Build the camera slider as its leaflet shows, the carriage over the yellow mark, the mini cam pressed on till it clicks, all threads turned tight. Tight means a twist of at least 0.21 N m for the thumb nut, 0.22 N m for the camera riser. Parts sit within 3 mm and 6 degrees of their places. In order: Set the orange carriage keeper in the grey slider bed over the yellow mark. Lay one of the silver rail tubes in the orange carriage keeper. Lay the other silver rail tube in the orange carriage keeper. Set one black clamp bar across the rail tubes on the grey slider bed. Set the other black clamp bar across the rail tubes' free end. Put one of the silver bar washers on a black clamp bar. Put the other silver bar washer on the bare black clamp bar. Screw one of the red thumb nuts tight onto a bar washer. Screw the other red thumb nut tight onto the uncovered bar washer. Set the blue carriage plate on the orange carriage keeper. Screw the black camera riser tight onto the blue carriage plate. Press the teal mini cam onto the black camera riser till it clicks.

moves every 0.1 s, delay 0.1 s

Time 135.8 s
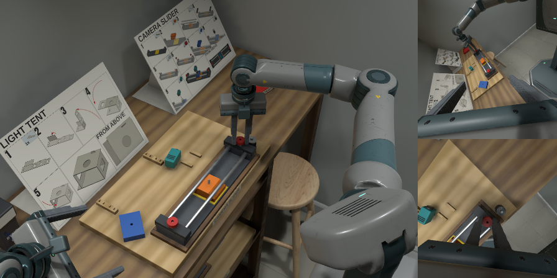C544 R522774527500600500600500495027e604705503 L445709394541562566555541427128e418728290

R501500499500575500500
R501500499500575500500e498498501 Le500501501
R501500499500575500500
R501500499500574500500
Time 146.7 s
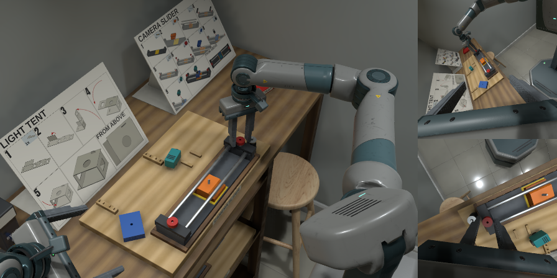C544 R522774528500600500414500449041e604705503 L445709394541562566555541427128e418728290

R500499499
hold
hold
R500498499501501500500
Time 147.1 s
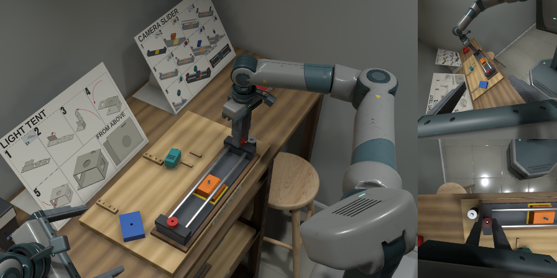C544 R522774527500600500433499425027e604705503 L445709394541562566555541427128e418728290

R500498499501517500500
R500498499500539500500
R500498499500559500500
R500499499500569499500
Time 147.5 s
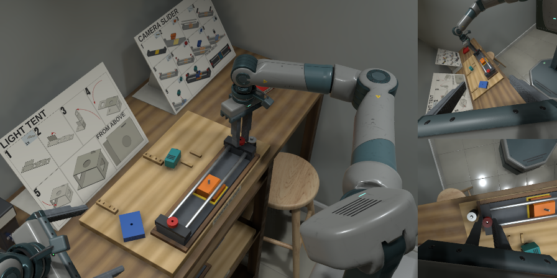C544 R522775527500600500417499444027e604705503 L445709394541562566555541427128e418728290

R501499499500572499500
R501499499500573499500
R501499499500573500500
R501499499500573500500e497497501 Le500501500
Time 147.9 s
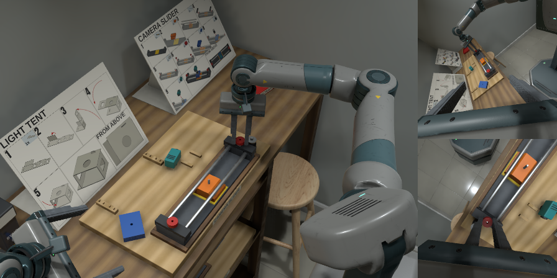C544 R522775527500600500402500521027e604706503 L445709394541562566555541427128e418728290

R501499499500573499500
R500499499500573499500
R500499499500573500500
R501499499500573500500
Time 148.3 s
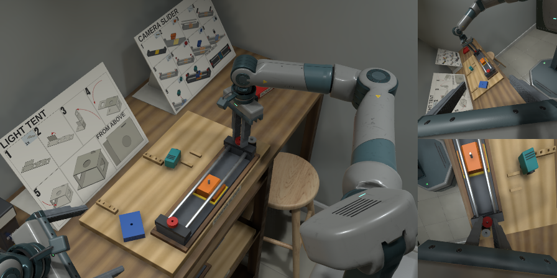C544 R522775528500600500450500586027e604705503 L445709394541562566555541427128e418728290

R501499499500573500500
R501499499500573500500
R501499499500573500500
R501499499500573500500
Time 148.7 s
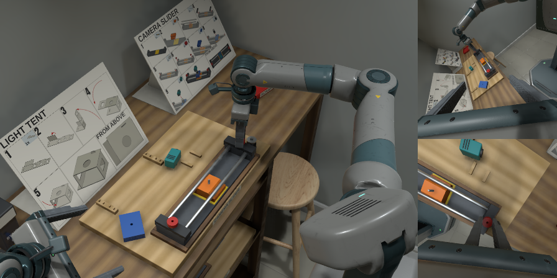C544 R522775528500600500530500595027e604705503 L445709394541562566555541427128e418728290

R500499499500573500500
R500499499500573500500
R500499499500573500500
R500499499500573500500e498498501
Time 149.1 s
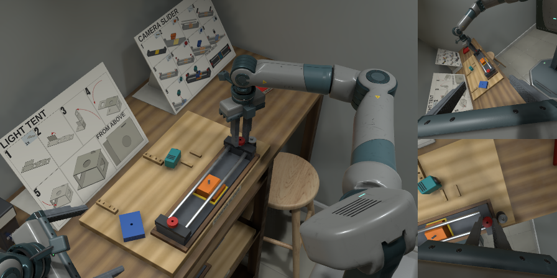C544 R522775528500600500590500543027e604706503 L445709394541562566555541427128e418728290

R501499499500573500500
R501499499500573500500
R501499499500573500500
R500500499500572500500
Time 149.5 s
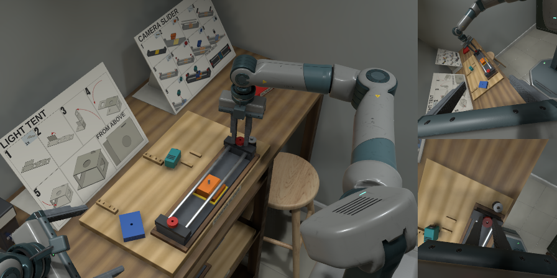C544 R522775528500600500593500463027e604705503 L445709394541562566555541427128e419728290

R500500499500557500500
R500500499500535500500
hold
hold
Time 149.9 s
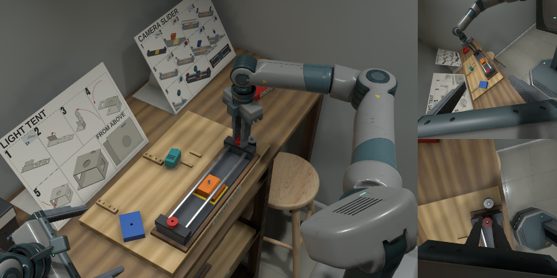C544 R522775528500600500557500418027e604705503 L445709394541562566555541427128e419728290

hold
hold
R500500499500515500500
R500500499501526500500
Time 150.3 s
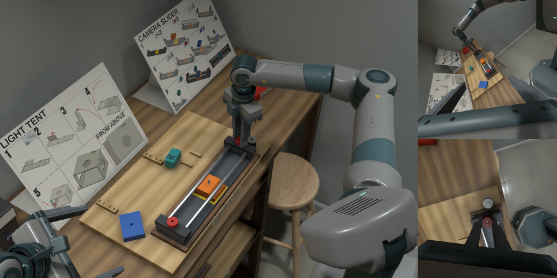C544 R522775528500600500555500416027e604705503 L445709394541562566555541427128e419728290

R500500499501526500500
hold
hold
hold
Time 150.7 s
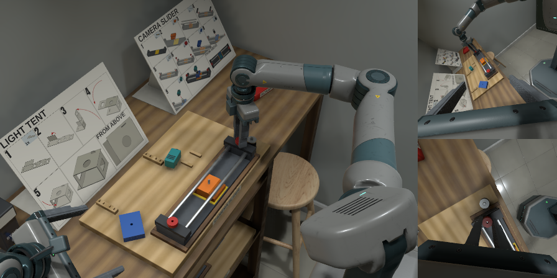C544 R522775528500600500535500406027e604706503 L445709394541562566555541427128e419728290

hold
R501499499500502500517
hold
hold
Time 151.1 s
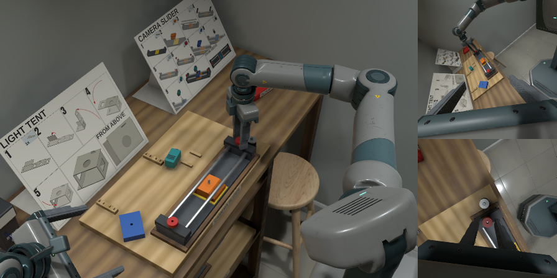C544 R522775528500600500534500406044e604706503 L445709394541562566555541427128e419728290

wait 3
R500499499
hold
hold
R500491498
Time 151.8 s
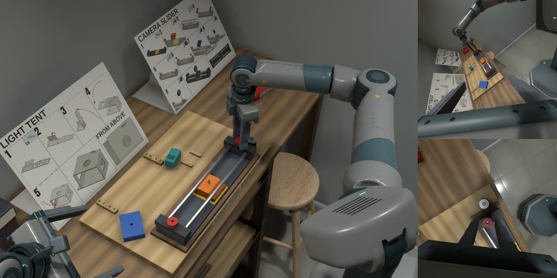C544 R522775528500600500533500406044e604706503 L445709394541562566555541427128e419728290

R499483497
R491473489501494501500
R481469479503488501500
R468472466505480501500
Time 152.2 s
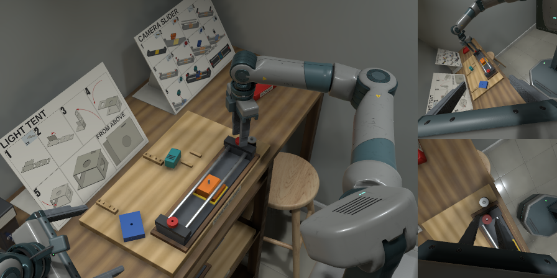C544 R521770526500600500535500406044e604705503 L445709394541562566555541427128e419728290

R458478457506475500500
R452487450506472500500
R449492448506471499530e452501509
R449496447506471499500
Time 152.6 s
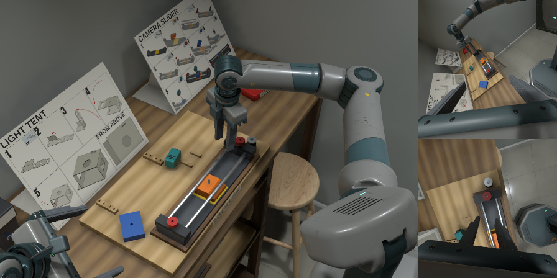C544 R507763513498600507560506420045e595705505 L445709394541562566555541427128e419728290

R449499447506471499500
R449501447506471499500
R449504447507471498500
R449505448507471497500
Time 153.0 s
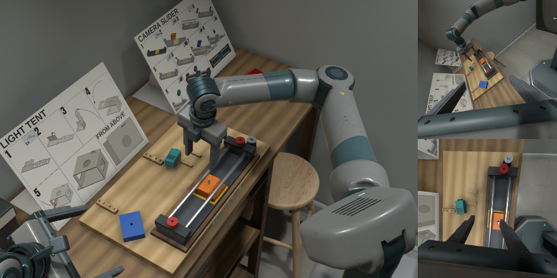C544 R491763496497599513583510445074e578706507 L445709394541562566555541427128e418728290

R448507448507471497500
R448508448507471497500e428502488
R448510448507472496500
R449511449508472496500
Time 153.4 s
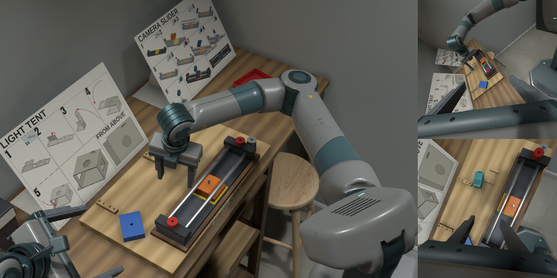C544 R473766479495598520596510475074e555708505 L445709394541562566555541427128e418728290

R449513450508472495500
R449517451508472495500
R450520454507473495500
R459519464506478496500
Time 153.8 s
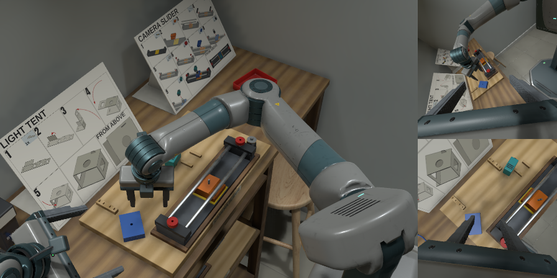C544 R456771463494596527600504508074e531709497 L445709394541562566555541427128e418728290

R471516476505484497500
R485510487503491499500
hold
hold
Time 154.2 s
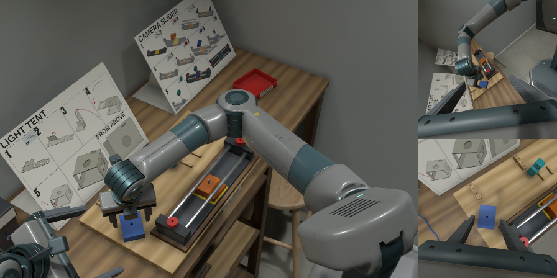C544 R447776455492595531597500526074e517711489 L445709393541562566555541427128e418728290

hold
R501499500
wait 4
R501499500
hold
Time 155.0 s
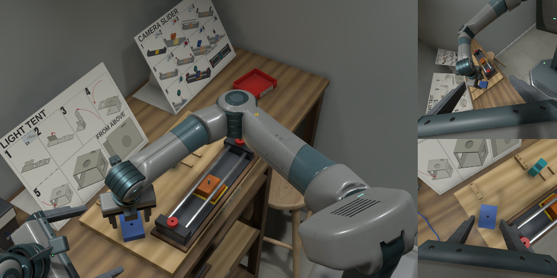C544 R446776455491595531597500526074e517712489 L445709393541562567555541427128e418728290

hold
R501506502500500500497
R501512504
R500518506
R500518507500499500500
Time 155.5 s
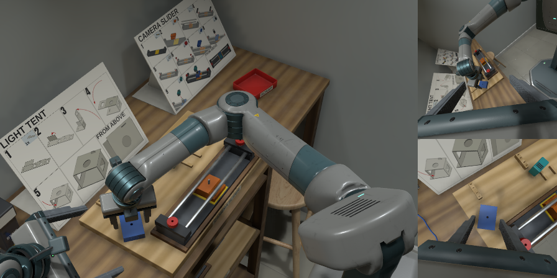C544 R446779456492595531597500526071e517713489 L445709393541562567555541427128e418728290

R500516506
R500512504
R500509502500500500500
R500505501
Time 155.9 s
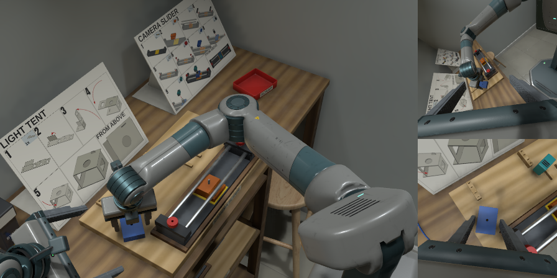C544 R446784458492595531596500527071e518716490 L445709393541562566555541427128e418728290

hold
R501500500
hold
R501499500500500500460
R501499500500500500460e498496499
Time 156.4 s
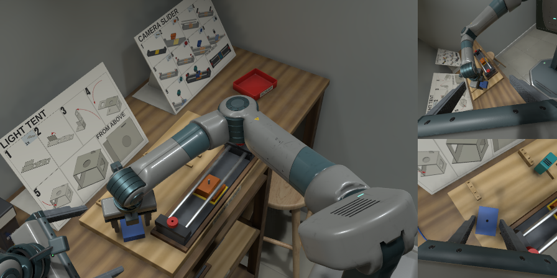C544 R446785458492595531596500527071e519716490 L445709393541562566555541427128e418728290

R501499500500500500460e498496499
R501499499500500500490e498497499
R501499499500500500490e499502499
R501499499500500500490e499502499
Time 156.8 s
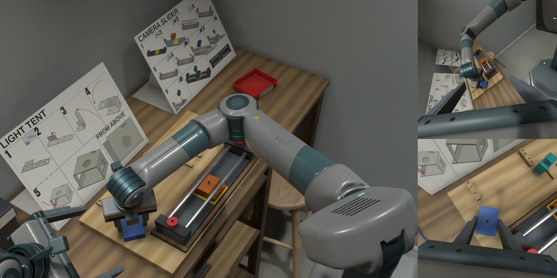C544 R446785458492595531596500527057e518715490 L445709393541562567555541427128e418728290

hold
hold
hold
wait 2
R501492500
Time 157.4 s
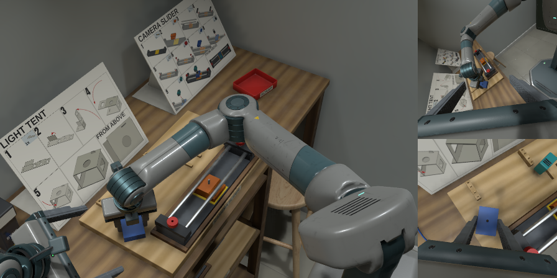C544 R446785458492595531596500527057e518716490 L445709393541562567555541427128e419728290

R501483500
R503468501500496500500
R507457503500492500500
R516447508500487500500
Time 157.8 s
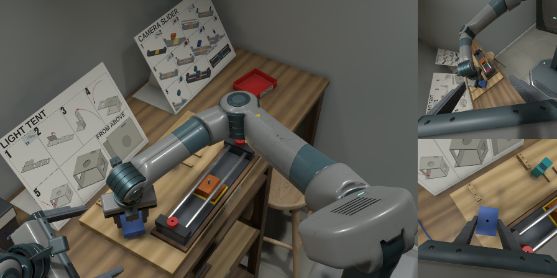C544 R446780458491595530596500528057e519713490 L445709393541562566555541427128e419728290

R526443515500484500500
R537447521500483500500
R546454526500482500500e558475526 Le500501500
R553465530500482500500
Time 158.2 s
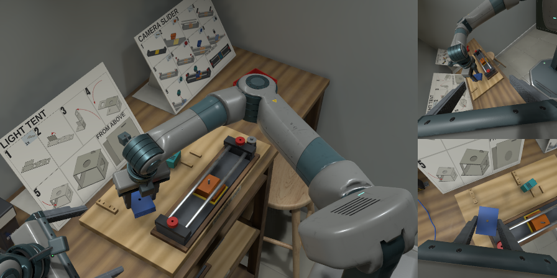C544 R455762463486595528589500545057e528704496 L445709393541562567555541427128e419728290

R557474532500482499500
R560486534500482499500
R561495534500482499500
R561506534500482500500
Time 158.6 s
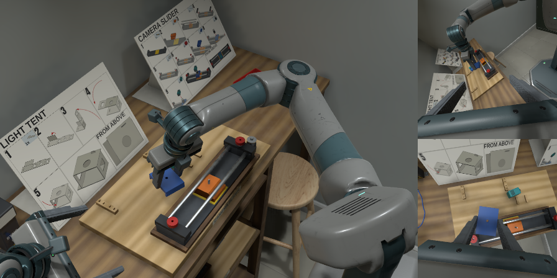C544 R473754474480595525578500563057e553700504 L445709394541562567555541427128e418728290

R560515533500482500500
R555528530500482500500
R548536526500483499500
R534537518500486499500
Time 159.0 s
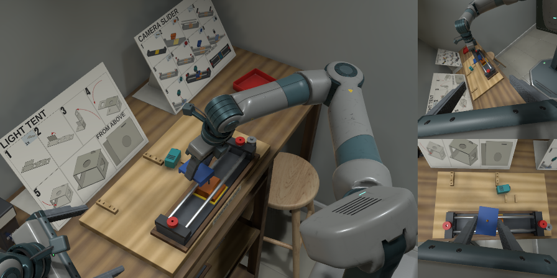C544 R492760485475595520563500577057e583703507 L446709394541562566555541427128e418728290

R521531510500490500500
R510520504500494500500
R504511500
R501505499
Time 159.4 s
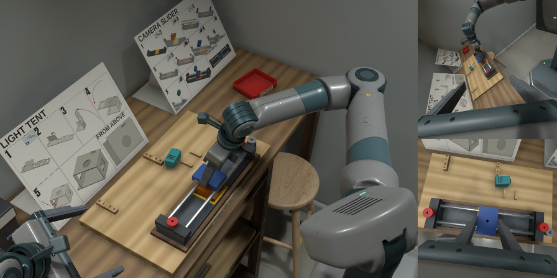C544 R499770489474595517554500584057e597705504 L445709394541562566555541427128e418728290

R500502499
hold
hold
hold
hold
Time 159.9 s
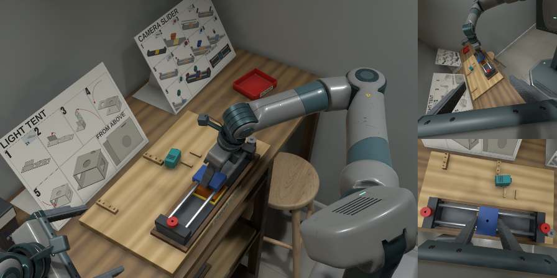C544 R499772489474595517554500584057e598706504 L445709394541562566555541427128e418728290

hold
hold
hold
R500499498
hold
hold
hold
R501498498
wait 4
R500500499
R500501499
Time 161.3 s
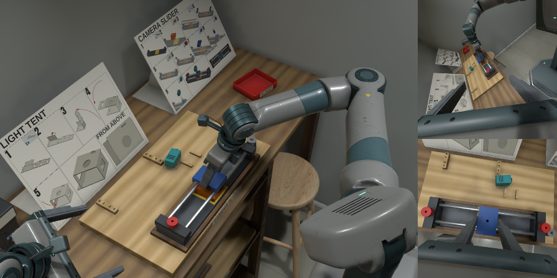C544 R499771489474595517554500584057e598706504 L445709394541562566555541427128e418728290

R500503499
R500505499
R500509499
R500511499
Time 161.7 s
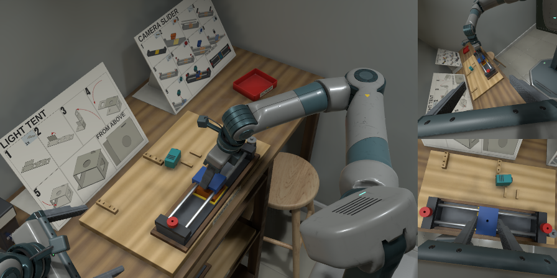C544 R499773489473595517554500584057e598706504 L445709394541562566555541427128e418728290

R501511499
R501507499
R501504499
R501502498
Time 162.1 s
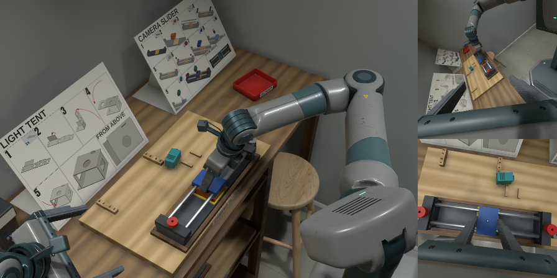C544 R499776489473595517554500584057e597707504 L445709394541562566555541427128e418728290

R501501498500500500500
hold
hold
R501500498500500500515
hold
